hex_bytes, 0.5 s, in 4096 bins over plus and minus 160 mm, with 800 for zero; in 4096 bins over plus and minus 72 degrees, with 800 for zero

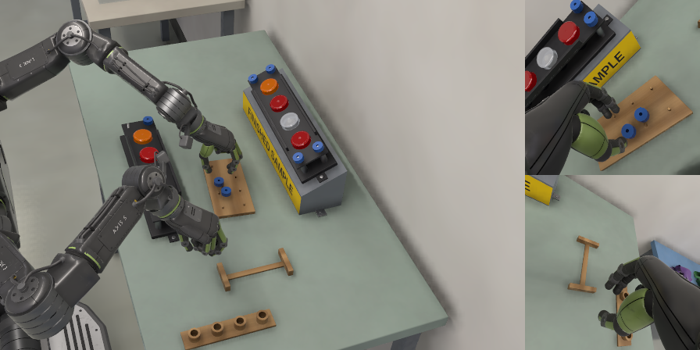R -76 1127 935, 0 100 -1, 100 0 -5, 33, tips 15 23 124, 24 71 125, 6 71 125, -10 40 66, -22 39 59. L -50 1191 1245, 0 100 0, -99 0 -16, 37, tips 15 -21 124, 24 -73 125, 6 -73 126, -10 -40 66, -21 -39 59. Base. Camera 1261, 3 70 72, 100 -5 0

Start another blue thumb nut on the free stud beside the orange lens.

8068007FA800800800A848008008008008008008008008008008008008008008007F180A8AA8008008009CC800800800800800800800800800800800800800800800800800800
